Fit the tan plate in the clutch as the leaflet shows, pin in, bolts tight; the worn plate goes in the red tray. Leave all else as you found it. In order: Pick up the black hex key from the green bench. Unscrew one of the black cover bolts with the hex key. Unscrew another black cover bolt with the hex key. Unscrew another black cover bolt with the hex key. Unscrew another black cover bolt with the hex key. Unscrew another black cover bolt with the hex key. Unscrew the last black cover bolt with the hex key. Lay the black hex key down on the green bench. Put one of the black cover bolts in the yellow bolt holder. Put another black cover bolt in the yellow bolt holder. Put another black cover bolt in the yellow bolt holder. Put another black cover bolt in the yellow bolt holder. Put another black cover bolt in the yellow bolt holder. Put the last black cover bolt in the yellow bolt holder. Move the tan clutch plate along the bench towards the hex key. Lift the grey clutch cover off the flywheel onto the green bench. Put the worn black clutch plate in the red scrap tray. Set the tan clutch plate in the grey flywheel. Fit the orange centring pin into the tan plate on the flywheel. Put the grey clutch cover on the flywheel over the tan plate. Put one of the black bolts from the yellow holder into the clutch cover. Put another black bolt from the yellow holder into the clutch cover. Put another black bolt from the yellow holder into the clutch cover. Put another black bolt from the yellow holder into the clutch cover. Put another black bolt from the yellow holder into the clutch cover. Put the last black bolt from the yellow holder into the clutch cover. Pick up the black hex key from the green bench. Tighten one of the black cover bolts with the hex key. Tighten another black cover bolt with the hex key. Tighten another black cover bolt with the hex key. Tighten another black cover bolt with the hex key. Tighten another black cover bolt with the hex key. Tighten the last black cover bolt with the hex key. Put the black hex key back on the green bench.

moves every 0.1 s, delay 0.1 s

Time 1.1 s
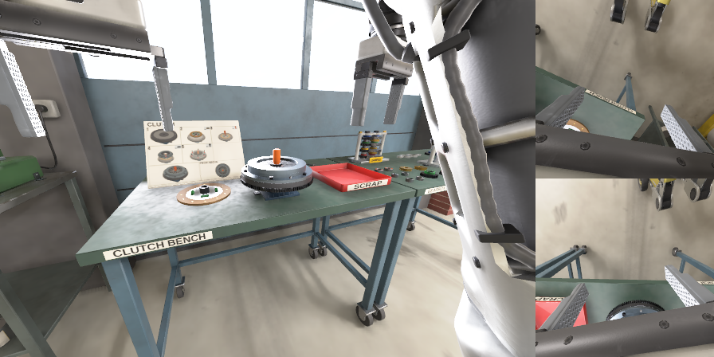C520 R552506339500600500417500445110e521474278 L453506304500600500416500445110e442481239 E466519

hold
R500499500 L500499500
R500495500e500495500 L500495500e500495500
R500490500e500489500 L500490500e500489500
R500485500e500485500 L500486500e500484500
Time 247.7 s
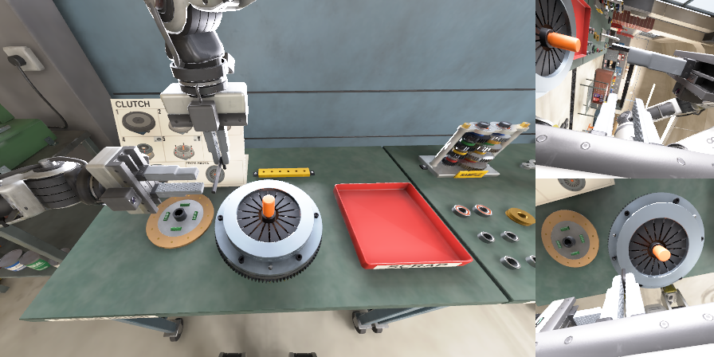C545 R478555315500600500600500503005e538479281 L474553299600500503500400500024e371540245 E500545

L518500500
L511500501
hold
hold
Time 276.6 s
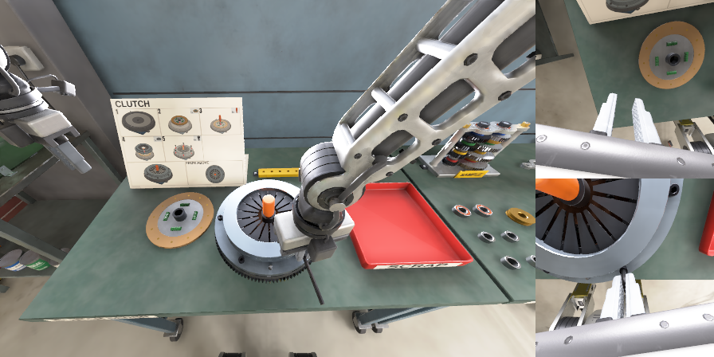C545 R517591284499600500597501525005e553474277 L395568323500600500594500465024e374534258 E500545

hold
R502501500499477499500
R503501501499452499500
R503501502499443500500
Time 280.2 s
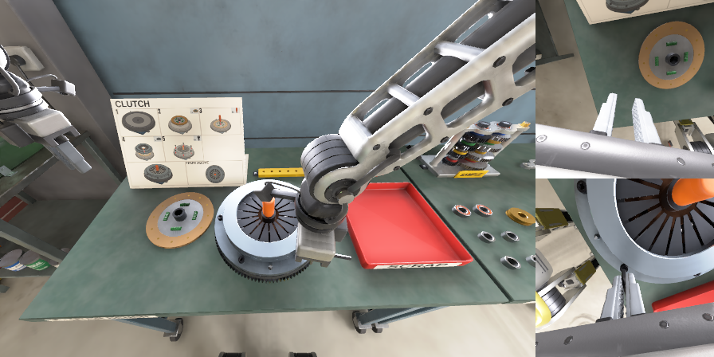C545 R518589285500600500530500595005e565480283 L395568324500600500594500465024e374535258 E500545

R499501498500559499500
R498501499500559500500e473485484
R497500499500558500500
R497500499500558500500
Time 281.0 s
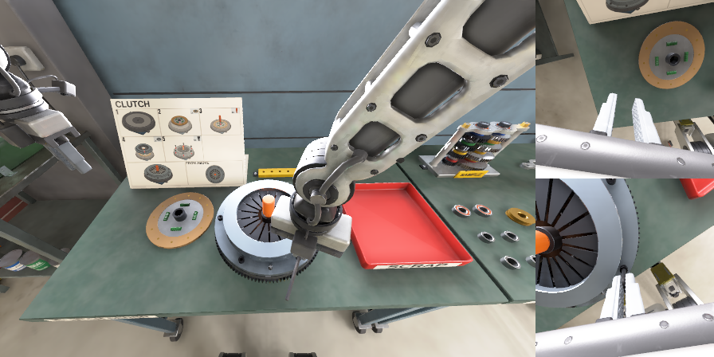C545 R515590285500600500581500442005e541469269 L395568324500600500594500465024e374534258 E500545

R498500502501554500500e487499492
R499500501501533500500
R500500500500511500500
hold
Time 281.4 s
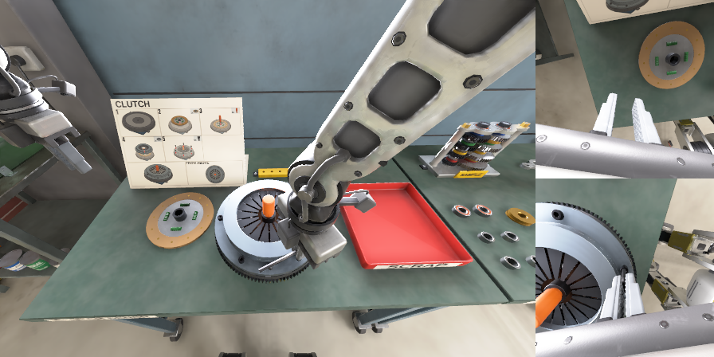C545 R515590285500600500542500409005e537469266 L395568324500600500594500465024e374534258 E500545

hold
hold
R499502500499498500500
R499503500499496501500
R500500500500500500500
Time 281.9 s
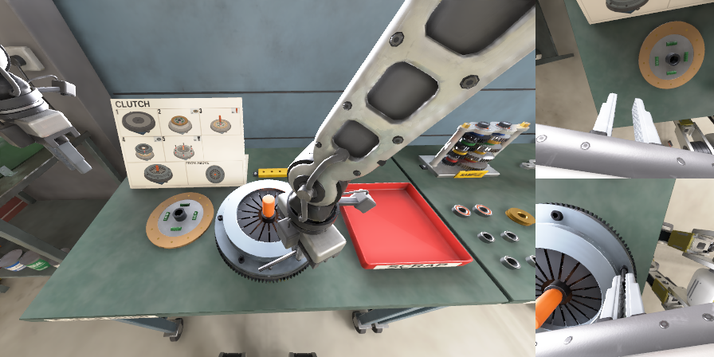C545 R515590285500600500543500410005e537469267 L395568324500600500594500465024e374534258 E500545

R500500500500500500500
R500500500500499500500
hold
hold
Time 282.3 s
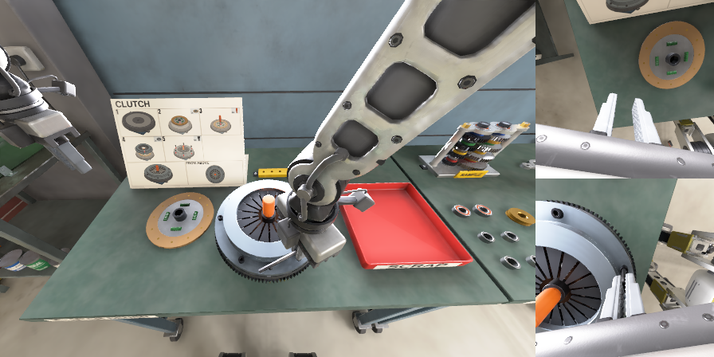C545 R515590285500600500544500410005e537469267 L395568324500600500594500465024e374534258 E500545

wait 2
R499498500500499501500
R499496500
R499498500500502500500
R499501500500504500500
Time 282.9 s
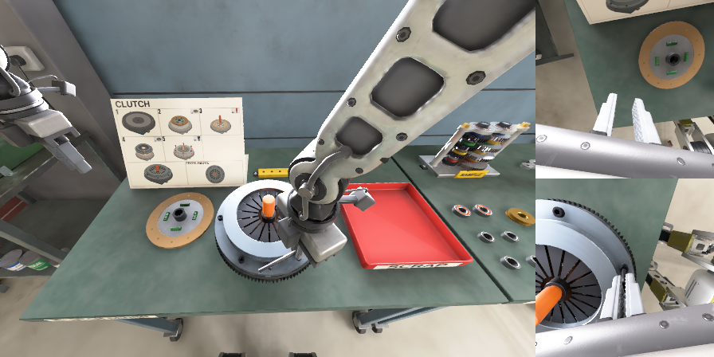C545 R515589285499600500545500411005e538469267 L395568324500600500594500465024e374534258 E500545

R499502500
R500501500500501500500
hold
hold
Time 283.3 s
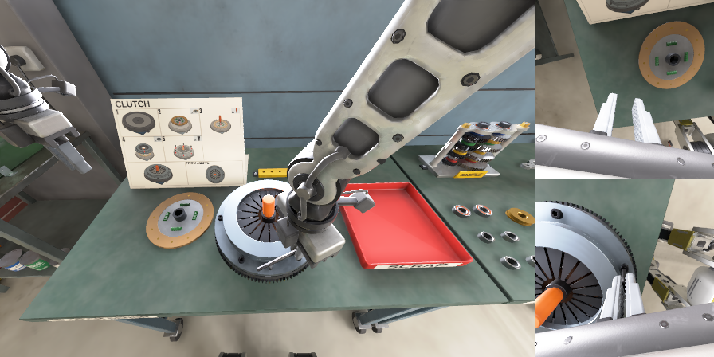C545 R514590285499600500541500409005e537469267 L395568324500600500594500465024e374534258 E500545

R500501500
R501502500500499501500
R501502499500494501500
R501501499500488500500
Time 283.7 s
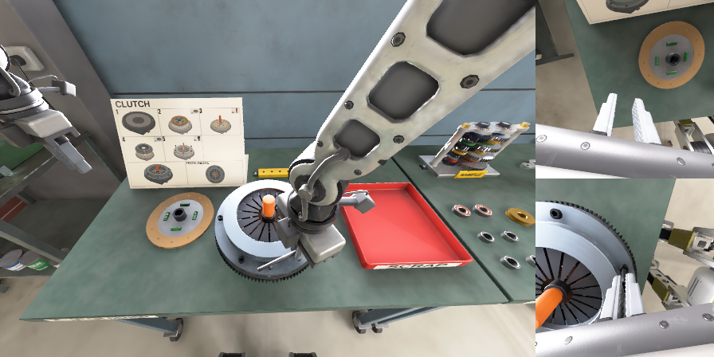C545 R515590285498600500543500410005e538469267 L395568324500600500594500465024e374534258 E500545

R501502499500486499500
R501502498500485499500
R501502498499485500500
R501502498499485500500
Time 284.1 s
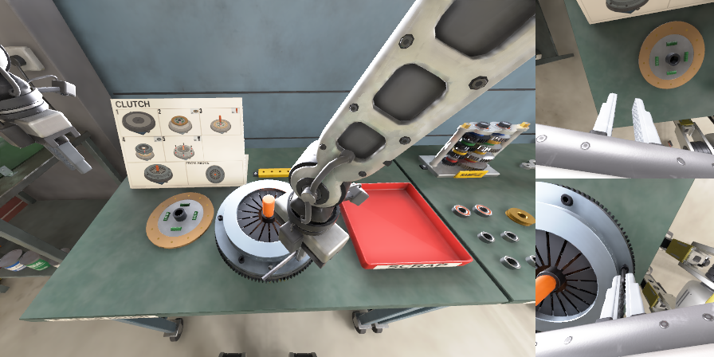C545 R515590285499600500563501423005e540469268 L395568324500600500594500465024e374534258 E500545

R501502498499485500500
R501502498499485500500
R502502498500485500500
R502502498500485500500
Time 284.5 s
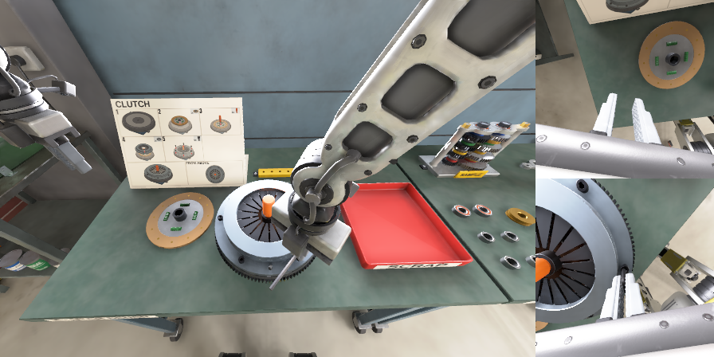C545 R515590285499600500579501439005e542470270 L395568324500600500594500465024e374534258 E500545

R502502498499485499500
R501502498499485499500
R501502498499485500500
R502502498499485500500
